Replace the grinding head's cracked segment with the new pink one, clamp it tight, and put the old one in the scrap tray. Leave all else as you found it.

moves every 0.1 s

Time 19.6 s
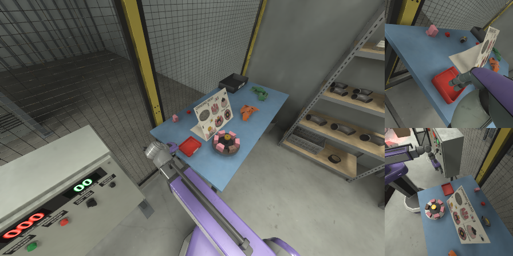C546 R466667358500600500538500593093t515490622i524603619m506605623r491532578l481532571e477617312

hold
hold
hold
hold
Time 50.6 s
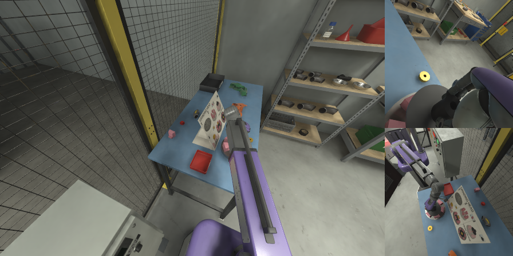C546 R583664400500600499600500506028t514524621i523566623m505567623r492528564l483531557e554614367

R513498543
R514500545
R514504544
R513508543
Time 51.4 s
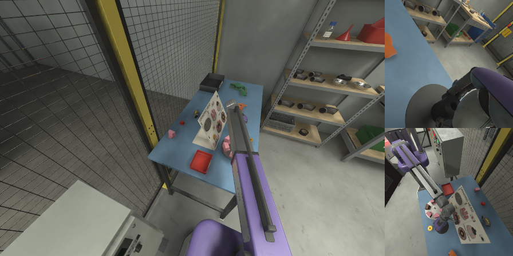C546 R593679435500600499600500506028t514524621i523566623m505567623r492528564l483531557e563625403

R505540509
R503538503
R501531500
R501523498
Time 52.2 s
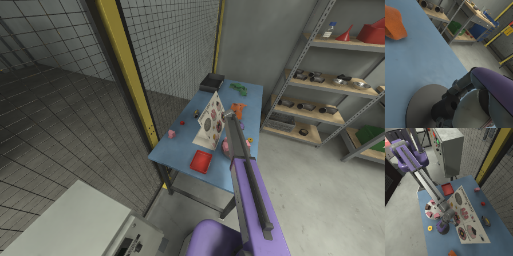C546 R594699437500600500600500506028t514524621i523566623m506567623r492528564l483531557e564645406

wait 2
R501501499t501516495i499491498m500491497r500500499
R501500499t500501500i499500500m499500500r500500501
Rt500499500i500501500m499501500r499500500
Ri500501500r500500499
Ri500501500m500501500r500500499
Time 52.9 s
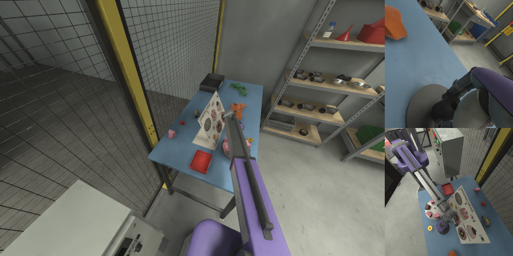C546 R594699437500600500600500506032t514522622i523568623m506569623r492528565l483531557e565645407

R500497498t500500499i500501500
R500488498t500496499i500505499m500505499r500500501
R501477499t500493500i500509500m500508499r499501505l499501504
R501471498t500495501r499501506l500500508
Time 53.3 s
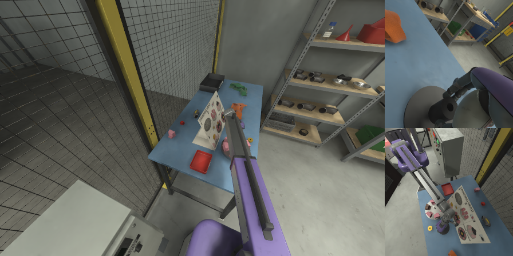C546 R594695437500600500600500506040t514519621i523573623m506574623r492529566l483531558e565641406

R500470494500502500500t501498501l500500510
R500473483500507500500t501501500r500501503l500500506
R500475471500511500500r500501503l499501504
R499476460500516500500t500501500m501500500r500501503l500501504
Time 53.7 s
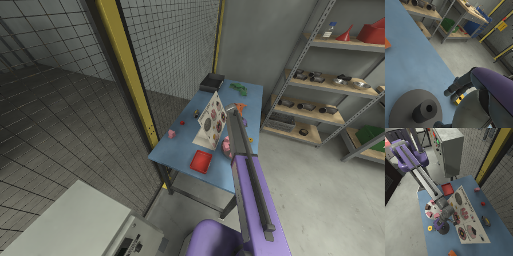C546 R594684430500600500600500497046t515517622i523577623m506578623r492530573l482531566e564631402

R498477453500520500500r500501503l500501502
R498480450500523500500r500501503l500501502
R499482447499525500500l500501502
R499485447499526500500l501500503
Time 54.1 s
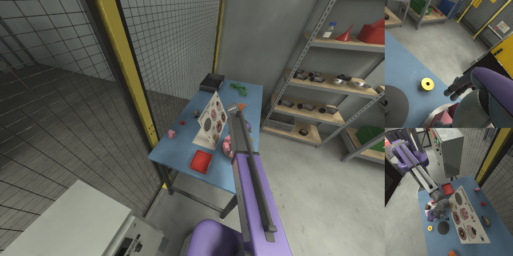C546 R593675410500600501594500465045t515517622i523577623m507577623r492531577l482533569e563624390

R499487446499526500500
R499490446499525500500
R499495447499524501500
R499504451499521501500
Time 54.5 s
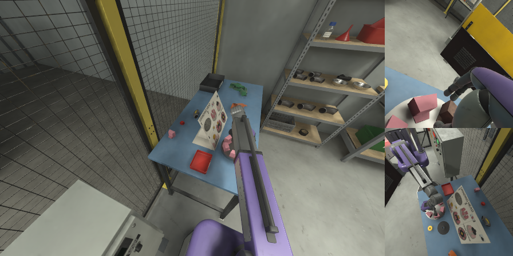C546 R592671387500600501575501434045t515517622i523577623m507577623r492532578l482532571e566620377

R499512458499517501500
R499522471499512500500
R500528486498507500500
R500527495
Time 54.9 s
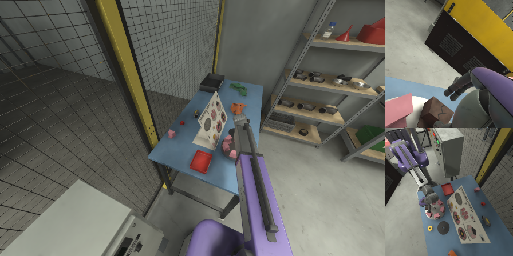C546 R592680375500600500561500421045t515517622i523578623m507577623r492532578l482532571e568628370

R501520498
R501511499500501500500
hold
hold
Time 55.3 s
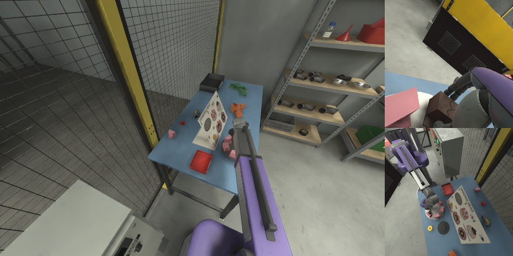C546 R592686375500600500560499420045t515517622i523578623m507577623r492532578l482532571e569633370

R500499498
hold
hold
R500499500
R500498500
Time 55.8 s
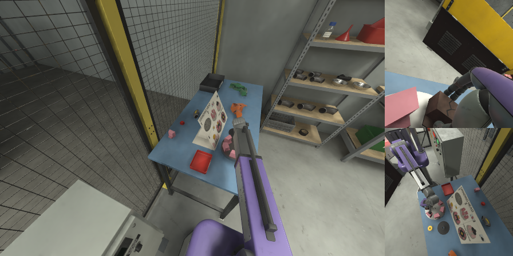C546 R592686375500600500560499420045t515517622i523578623m507577623r492532578l482532571e569633370

hold
hold
hold
Rt500503500i501495500m500497500
R500498499t500506500i501492500m500494500
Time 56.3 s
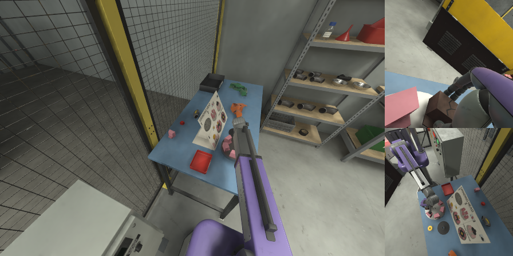C546 R592685375500600500560499420042t515519622i524575623m507576623r492532578l482532571e568633370

R500499499t500509500i500489500m500491500
R501500499t500511500m500490500
Rt500510500i500492499m500490500
Rt500499500i500497499m500498500
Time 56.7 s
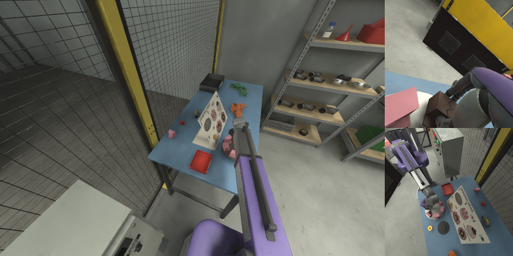C546 R592685375500600500560499420027t515526623i524567623m507567623r492532578l482532571e568633370

Rt501511496i499491498m499496498r500499498l500500499
Rt503524491i498485497m499490495r500499496l501499497
Rt504533485i497481495m499485493l502499496
Rt504532486r500499496l502499496
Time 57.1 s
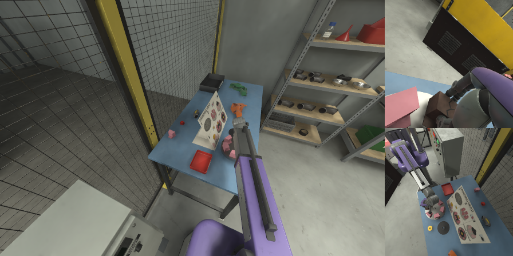C546 R592686375500600500560499420024t515527622i524566623m506566622r492531575l483531567e568633370

Rt504532486i497480495m499485494r500499496l502500496
R500498499r500499496l501499496
R500492499r500499496l501499496
R500484499r500499496l501499496
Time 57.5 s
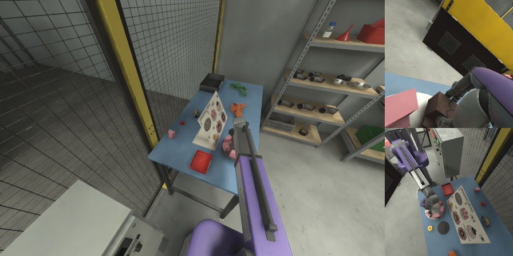C546 R592684375500600500560499420024t515526622i524565623m506565622r492529571l484530562e568632370

R500478498501499501500r500499496
R500475498502499502500r500499496
R497468496504497503500t505532486i498483495m500487495r500499496l500501499
R492461494505495504500
